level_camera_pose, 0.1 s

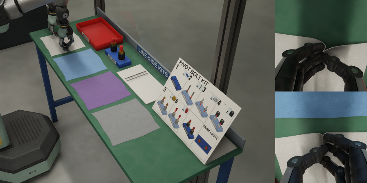R -437 1203 1876, 0 100 1, -87 1 -50, 0, tips 0 4 139, 23 14 144, 0 14 147, -23 -10 141. L -530 1205 2038, -1 100 0, 85 0 52, 0, tips 0 9 141, 23 -4 143, 0 -2 147, -23 2 142. Base. Camera 1224, 0 64 77, 100 0 0
R391801719500600501413501450000t500500500i500500500m500500500r500500500 L368801759499600500585500552000t500500500i500500500m500500500r500500500 B500500500

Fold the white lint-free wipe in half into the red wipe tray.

R391799719500600500413500450000t500508495m500485494 L367800759499600500585501552000t500489495m500512494r500501500
